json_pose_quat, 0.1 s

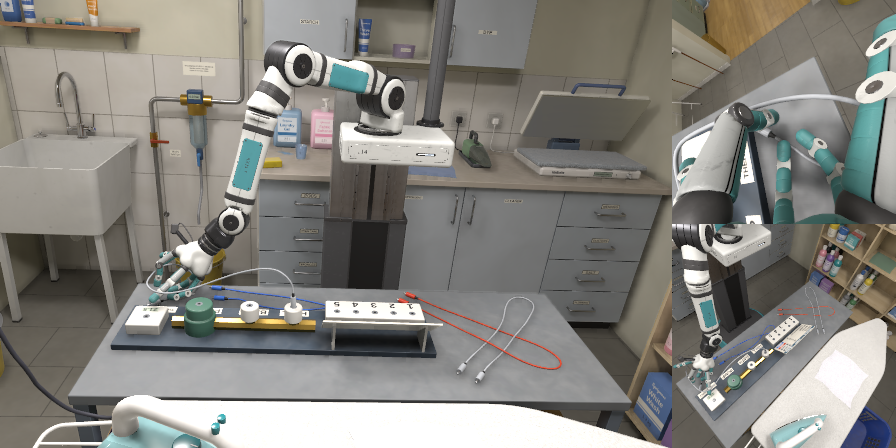R 435 -554 29, 14 -68 -72, -12 71 -70, 31, tips 0 -23 147, 113 -37 129, 14 19 147, -14 19 147, -113 -37 129. Base. Camera 1527 -186 706, -91 5 -40, 3 100 6
{"arm": {"position": [0.435, -0.554, 0.029], "rotation": [0.044, -0.085, 0.923, -0.374], "gripper": 0.031, "thumb": [0.000, -0.023, 0.147], "index": [0.113, -0.037, 0.129], "middle": [0.014, 0.019, 0.147], "ring": [-0.014, 0.019, 0.147], "little": [-0.113, -0.037, 0.129]}, "base": [0.000, 0.000, 0.000]}

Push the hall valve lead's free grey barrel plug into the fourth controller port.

{"arm": {"position": [0.429, -0.562, 0.029], "rotation": [0.039, -0.080, 0.908, -0.409], "middle": [0.013, 0.019, 0.147], "ring": [-0.014, 0.020, 0.147]}}
